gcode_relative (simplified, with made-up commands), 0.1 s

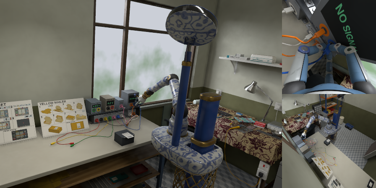R 759 -135 150, 70 8 -71, 41 -86 30, 12, tips 0 -17 145, 8 4 142, -14 9 145. Base. Camera -877 1141 818, 75 -61 -26, -61 -79 9

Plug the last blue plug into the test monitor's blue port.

G91 G1 X-1.1 Y0.5 Z0.3 A0.0 B0.0 C0.0 S0.0
